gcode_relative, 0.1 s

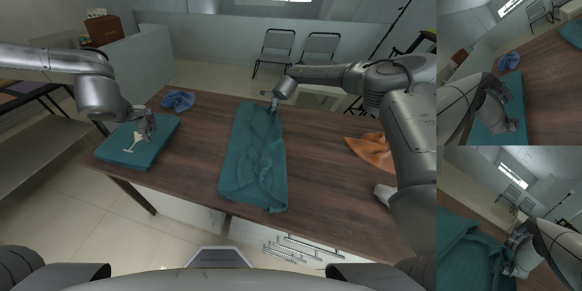R 857 -318 888, 16 -7 -98, 91 -38 17, 35, tips 14 25 134, 25 76 135, 6 76 135, -11 78 131. L 521 251 1002, 0 0 -100, -99 -13 0, 42, tips 14 -21 134, 25 -80 136, 7 -80 135, -11 -81 131. Base. Head 0 49. Camera 134 0 1378, 66 0 -75, 0 -100 0

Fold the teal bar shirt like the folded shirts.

T1 G91 G1 X0.0 Y0.0 Z0.0 A0.0 B0.0 C0.0 S27.3
T1 M100 (thumb) 0.2 1.2 0.0
T1 M100 (index) 0.0 -1.7 0.0
T1 M100 (middle) 0.0 -1.7 0.0
T1 M100 (ring) 0.0 -1.4 0.0
